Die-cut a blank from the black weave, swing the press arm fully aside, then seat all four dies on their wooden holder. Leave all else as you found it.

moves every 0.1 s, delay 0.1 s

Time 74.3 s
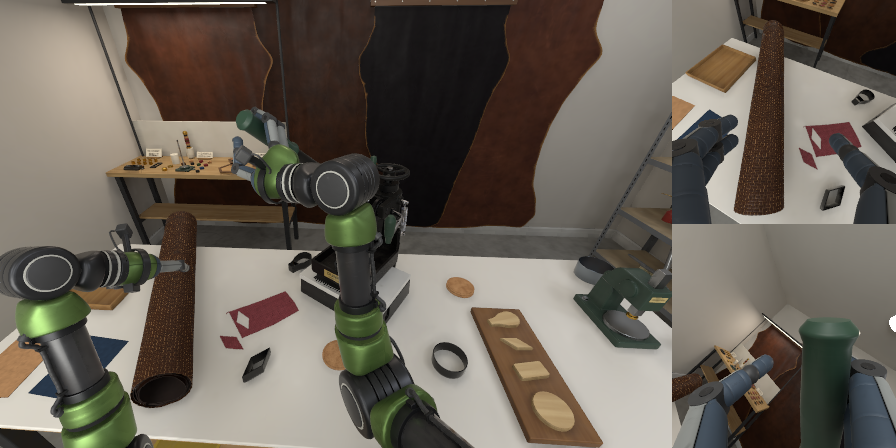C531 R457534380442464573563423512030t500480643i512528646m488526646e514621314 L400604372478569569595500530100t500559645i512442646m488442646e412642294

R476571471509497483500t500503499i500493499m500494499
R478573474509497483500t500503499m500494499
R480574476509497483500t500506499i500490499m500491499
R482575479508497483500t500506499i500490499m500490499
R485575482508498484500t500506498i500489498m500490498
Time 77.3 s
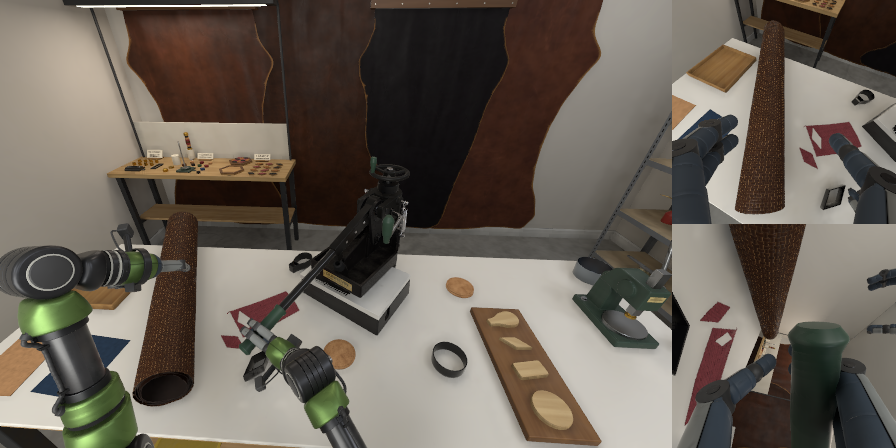C531 R446647370422503562476407474012t500483645i512513646m488511645e534661267 L400604373478569569595500530100t500559645i512442646m488442646e413642295

R502503499499499504500i500485496m500497500
R501497498499499505500i500486496m500498500
R500493497498499506500
R500490496499499506500i500487496m500499499
R500486496499499506500i500489497
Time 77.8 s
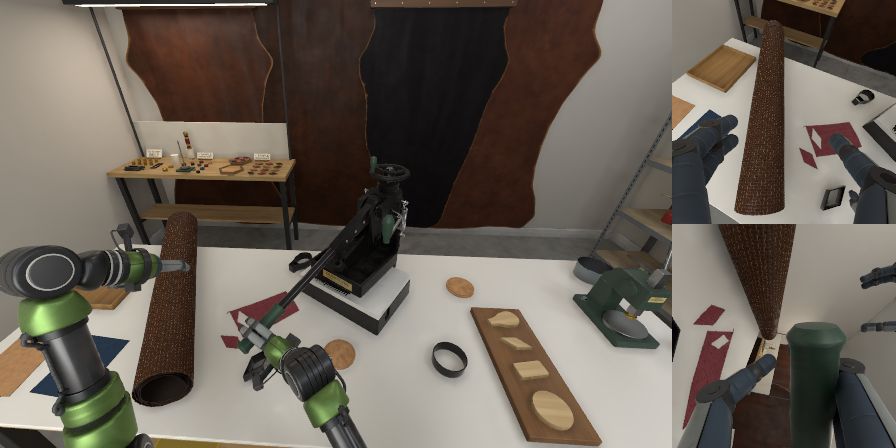C531 R446644368421502562479405476012t500483645i512512646m488512646e534661267 L400604373478569569595500530100t500559645i512442646m488442646e413642295

R500480494498499507500i500491498m500501500
R499474493498499508500i500494499m500503501
R499468492496499509500i500496499m500504501
R498461492496498510500i500497499
R498453492495498512500i500498499
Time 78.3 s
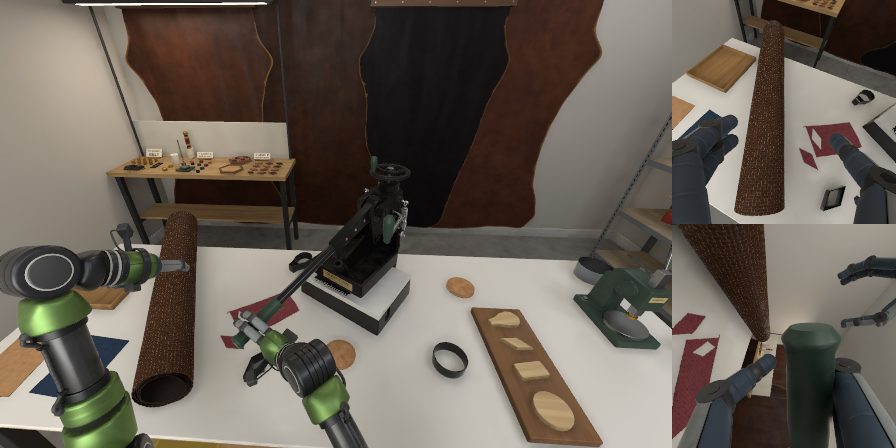C531 R444635366421497561487403479012t500483645i512509645m488514646e533660267 L400604373478569569595500530100t500559645i512442646m488442646e413642294

R498444493494499514500i500498499
R499436493493499515500i500498499m500501500
R500430495493499516500i500498499
R502427497492499517500i500499500
R504427499492499518500
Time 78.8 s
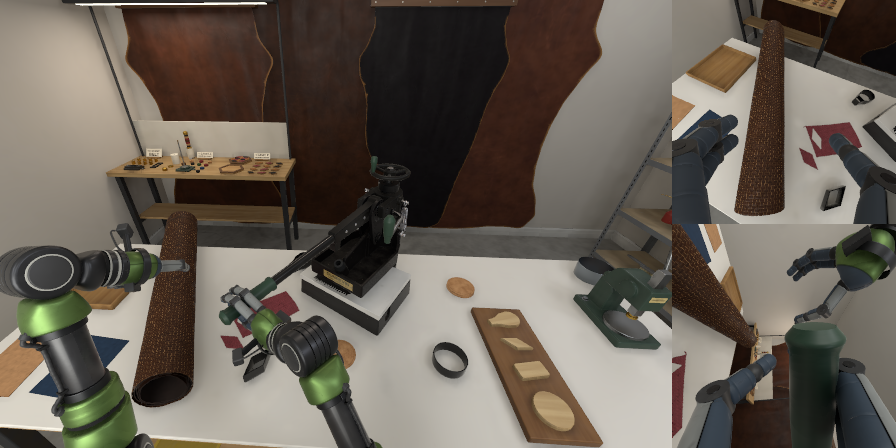C531 R442610363421488561506401488015t500483645i512514646m488516646e526655276 L400604373478569569595500530100t500559645i512442646m488442646e413642294

R507427502492500518500i500498500
R509426504493500518500
R511426507493501518500
R513426510492501518500i500498499
R516427512492502518500
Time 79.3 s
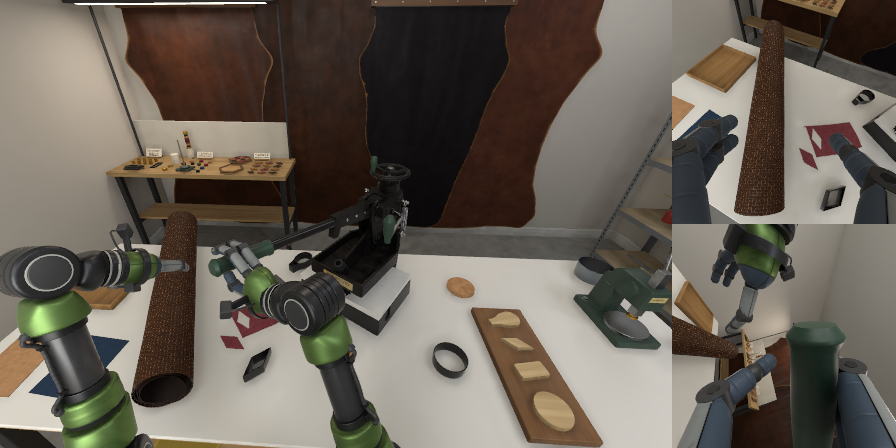C531 R444584364425478563526404498016t500483645i512515647m488516646e520648287 L400604373478569569595500530100t500559645i512442646m488442646e413642294

R518428515492502517500
R520429517492503517500
R522430520492503517500
R524431522492503518500
R526433525492504518500
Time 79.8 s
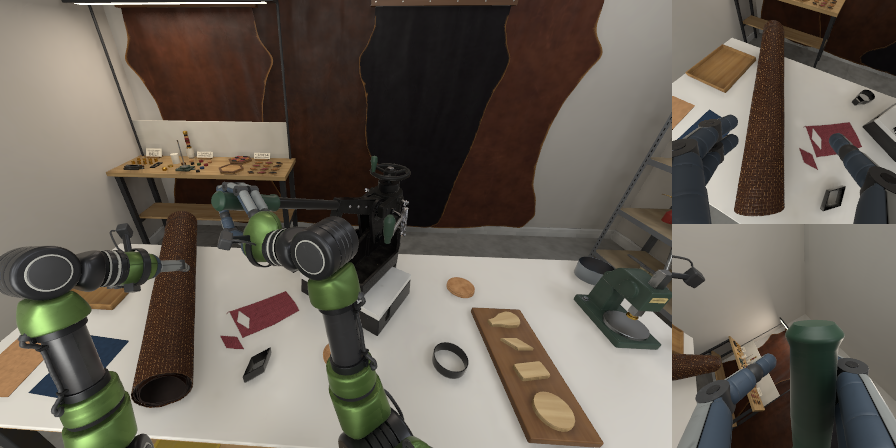C531 R450553372434469568549413508016t500483645i512516646m488516646e514631305 L400604372478569569595500530100t500559645i512442646m488442646e413642294

R527435527492504517500
R529436530492505517500i500497500m500499500
R531438532491505516500
R533440534491505516500
R535443536491505516500
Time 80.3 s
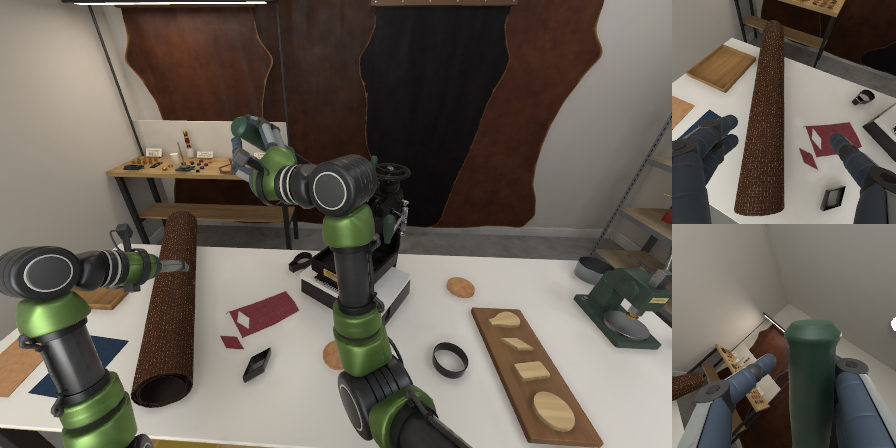C531 R460527383445464576567427514016t500483645i512516647m488516646e516613318 L400604372478569569595500530100t500559645i512442646m488442646e413642293

R537445538491506516500i500497499
R542448536491506517500
R547452531492506517500
R555462514494504516500
R563473495497502515500
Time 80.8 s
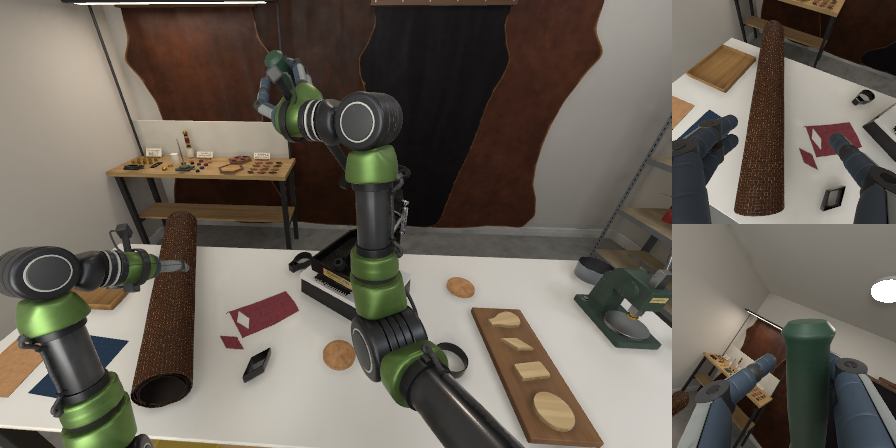C531 R473509397457464583580443516016t500483645i512516647m488516646e521600326 L400604372478569569595500530100t500559645i512442646m488442646e413642293

R569484478499500514500i500500499
R572491470501499513500i500502500
R578493468501499512500t500508498 L503498498500500500500
R581495470501498512500t500510498
R581496474500497512500t500511497
